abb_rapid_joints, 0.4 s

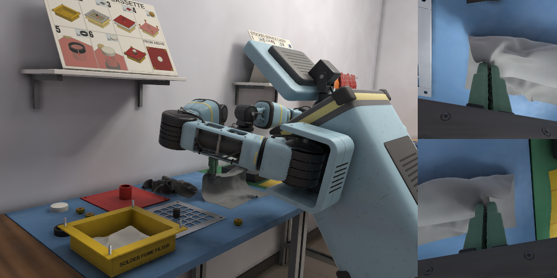R joints 133 29 -89 100 -81 94 -107, 505 -104 107, 0 0 -100, -1 -100 0, 2. L joints 133 25 -89 98 99 -94 74, 506 77 111, 0 0 -100, 1 -100 0, 2. Torso joints 304. Base. Camera -293 997 410, 66 -74 -15, -74 -67 4
T_ROB_R: MoveAbsJ [133.0,28.7,-88.7,100.5,-81.1,94.3,-107.5], vmax, fine, tool0;
T_ROB_R: g_MoveTo 2.3;
T_ROB_L: MoveAbsJ [133.3,24.6,-88.7,97.9,99.4,-93.8,74.0], vmax, fine, tool0;
T_ROB_L: g_MoveTo 2.3;
Set_torso [304.4];
Set_base [0.0,0.0,0.0];

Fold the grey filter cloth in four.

T_ROB_R: MoveAbsJ [132.5,30.5,-88.6,104.7,-80.9,94.0,-105.6], vmax, fine, tool0;
T_ROB_R: g_MoveTo 0.0;
T_ROB_L: MoveAbsJ [132.8,25.1,-88.5,101.5,99.6,-93.5,77.7], vmax, fine, tool0;
T_ROB_L: g_MoveTo 0.0;
Set_base [-0.2,0.0,0.0];
